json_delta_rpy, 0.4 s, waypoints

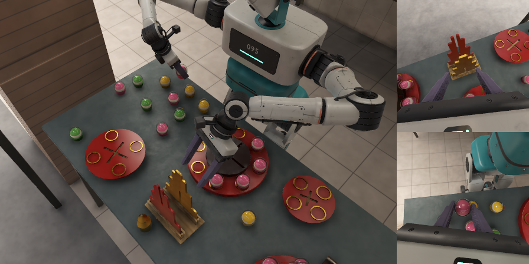R 217 -282 897, -42 12 -90, 30 95 -2, 49. L 579 131 1001, 48 -14 -86, -27 -96 0, 80. Base. Camera 914 458 1832, -44 -40 -80, -68 73 0

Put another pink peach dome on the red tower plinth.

{"right": {"position": {"x": 14.1, "y": 150.4, "z": -1.3}, "rotation": {"roll": 0.8, "pitch": 0.1, "yaw": -0.4}, "grip": 0.35}, "left": {"position": {"x": 105.3, "y": -21.6, "z": 51.2}, "rotation": {"roll": 0.6, "pitch": 1.9, "yaw": 11.7}}, "base": {"forward": -0.2, "left": 0.0, "turn_left": 0.0}}
